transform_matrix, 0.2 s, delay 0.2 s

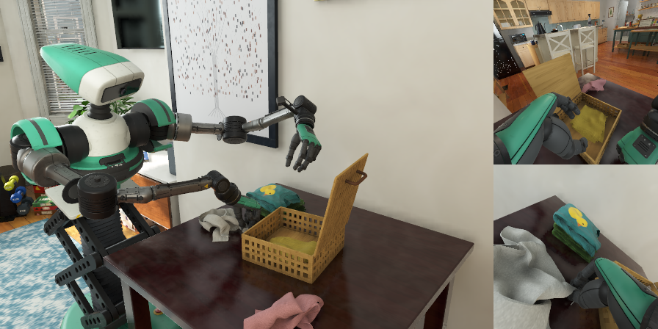R 501 237 756, 3 3 -100, 17 98 3, 0, tips 15 37 126, 24 49 125, 5 51 127, -10 40 59, -21 40 54. L 621 328 971, -15 -48 -86, -90 43 -9, 45, tips 15 -17 124, 24 -77 126, 6 -77 125, -10 -41 66, -22 -39 60. Camera 1264 -603 1352, -63 71 -32, 75 66 -3
right matrix: -0.985 0.172 0.025 0.501 0.173 0.984 0.029 0.237 -0.020 0.033 -0.999 0.756; gripper: 0.000; thumb: 0.015 0.037 0.126; index: 0.024 0.049 0.125; middle: 0.005 0.051 0.127; ring: -0.010 0.040 0.059; little: -0.021 0.040 0.054
left matrix: -0.410 -0.900 -0.146 0.621 -0.764 0.426 -0.484 0.328 0.498 -0.087 -0.863 0.971; gripper: 0.045; thumb: 0.015 -0.017 0.124; index: 0.024 -0.077 0.126; middle: 0.006 -0.077 0.125; ring: -0.010 -0.041 0.066; little: -0.022 -0.039 0.060

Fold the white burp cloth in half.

right matrix: -0.985 0.172 0.026 0.502 0.173 0.984 0.030 0.237 -0.020 0.034 -0.999 0.756; thumb: 0.017 0.062 0.117; index: 0.021 0.040 0.122; middle: 0.005 0.039 0.121; ring: -0.010 0.041 0.057; little: -0.021 0.041 0.052
left matrix: -0.409 -0.901 -0.146 0.621 -0.764 0.426 -0.484 0.328 0.498 -0.086 -0.863 0.971; middle: 0.006 -0.076 0.125; little: -0.021 -0.039 0.059
